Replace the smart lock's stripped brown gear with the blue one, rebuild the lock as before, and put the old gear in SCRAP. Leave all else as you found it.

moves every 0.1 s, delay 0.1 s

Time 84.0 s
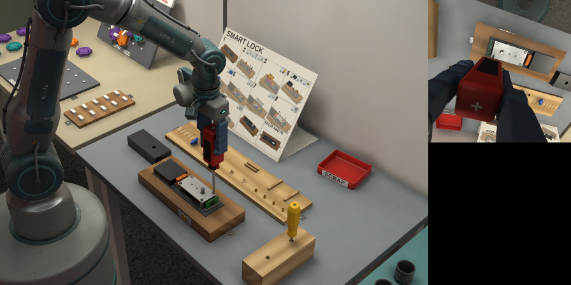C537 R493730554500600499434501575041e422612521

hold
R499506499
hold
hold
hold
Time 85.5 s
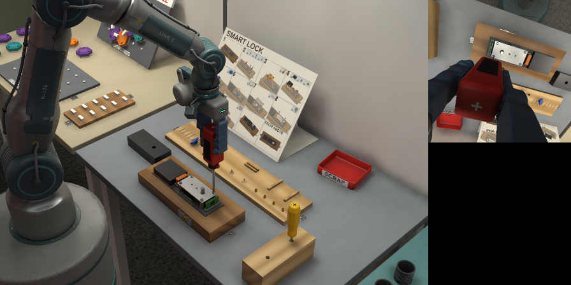C537 R493729554501600499434501575041e422611521

hold
hold
hold
hold
hold
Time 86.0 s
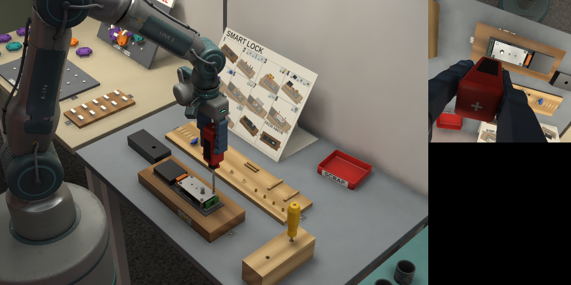C537 R493729554501600499434501575041e422611521

hold
R499500499
R498493499
R494490503
R488489510
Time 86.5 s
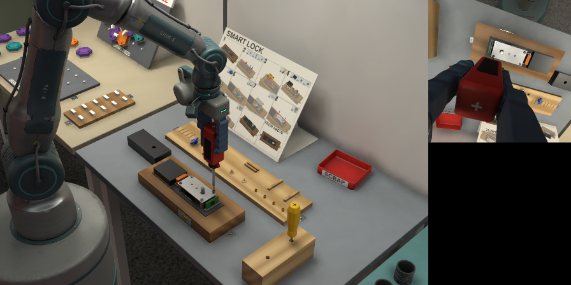C537 R493728554500600500434500575041e421611521

R477492522
R470495532
R469498534
R474500528
R483504518
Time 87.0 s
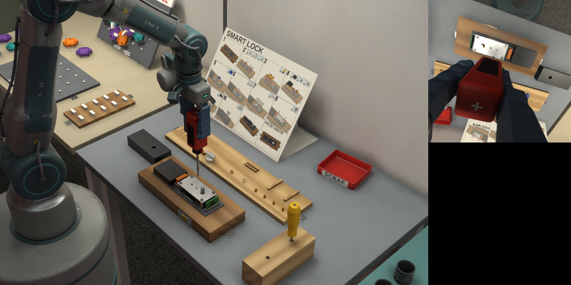C537 R481726567501600500434501575041e415610522

R491506508
R496507502
R498505500
hold
hold
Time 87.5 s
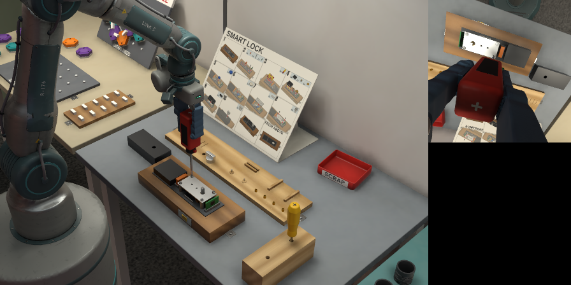C537 R478730571500600500434500575041e415610524

hold
R499503500
R498507500
R498507500
hold
hold
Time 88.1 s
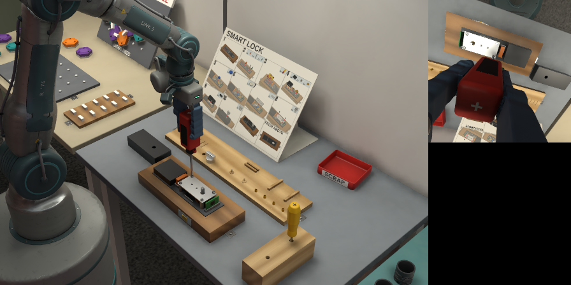C537 R477730571501600500434501575041e415610525

hold
hold
R499505499
hold
hold
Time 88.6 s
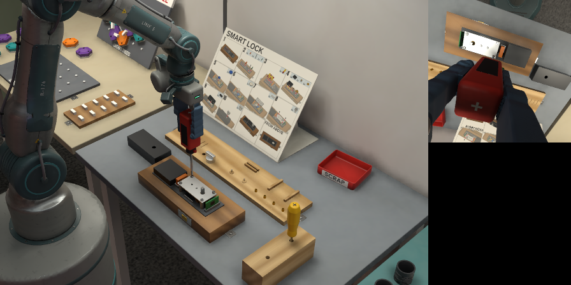C537 R477730572501600499434501575041e416610525

hold
hold
hold
hold
hold
